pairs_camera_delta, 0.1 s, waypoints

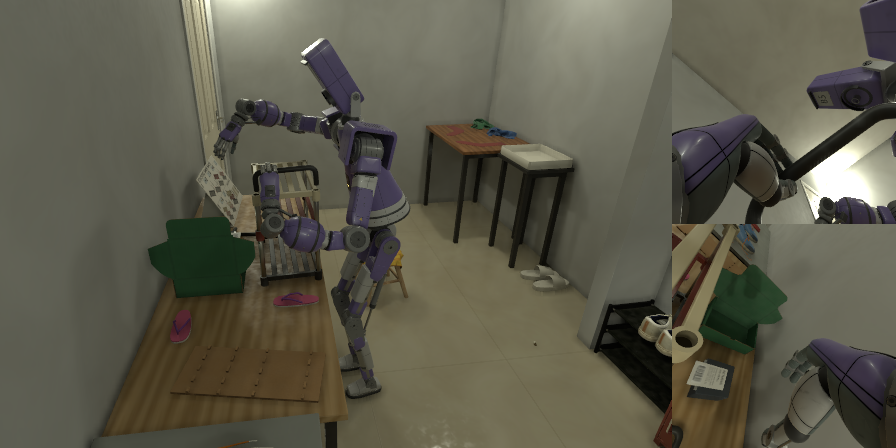R -483 -311 1878, -31 80 51, -35 41 -84, 70, tips 15 4 124, 21 90 125, 4 90 125, -12 90 122. L -228 -185 1503, -19 -53 83, -3 84 54, 14, tips 15 -31 124, 22 -60 125, 3 -60 125, -12 -59 122. Base. Camera 955, -1 -90 -43

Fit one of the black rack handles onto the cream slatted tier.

R: position x=+0 y=+0 z=+0 rotation rx=+0.1 ry=+0.1 rz=+0.0 grip=-1 thumb thumb_x=+0 thumb_y=+0 thumb_z=+0 index index_x=+0 index_y=+0 index_z=+0 middle middle_x=+0 middle_y=+0 middle_z=+1 ring ring_x=+0 ring_y=+0 ring_z=+0 | L: position x=-1 y=+18 z=+7 rotation rx=-0.1 ry=-0.8 rz=+1.6 grip=-14 thumb thumb_x=+0 thumb_y=-25 thumb_z=-10 index index_x=-1 index_y=+14 index_z=-6 middle middle_x=+1 middle_y=+6 middle_z=-3 ring ring_x=+1 ring_y=+5 ring_z=-2 | base forward=+0 left=+0 turn_left=+0.0
